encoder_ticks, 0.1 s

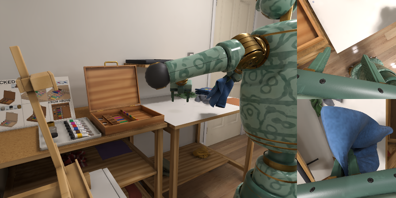R joints 95 40 -97 141 70 -114 45, 449 -118 237, 76 6 -65, -65 -5 -76, 8. L joints 53 69 -55 133 87 -81 48, 425 237 161, 38 -28 -88, -58 -81 0, 70. Torso joints 332. Base. Camera -382 841 397, 87 -44 -23, -45 -89 0
3124,2498,943,3657,2849,750,2565,8,2655,2836,1418,3562,3036,1122,2594,70,332,0,0,2048

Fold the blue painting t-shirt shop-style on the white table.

3098,2501,919,3676,2761,721,2594,4,2654,2836,1418,3562,3036,1122,2594,70,332,0,0,2048
